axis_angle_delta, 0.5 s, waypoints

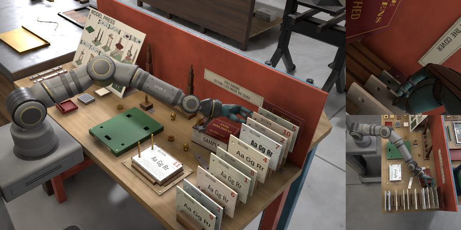R 611 -475 1043, 12 -98 -17, 99 12 0, 0, tips 13 34 104, 18 45 105, 4 45 105. Base. Camera -235 -948 1765, 56 57 -60, 72 -69 3

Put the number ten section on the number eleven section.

position: 0.0 0.7 2.5; rotation: -0.08 0.95 0.29 0.4; thumb: 0.5 3.2 -2.0; index: -0.2 -2.2 -1.3; middle: 0.0 -1.3 -0.7
base: 0.0 0.0 0.0
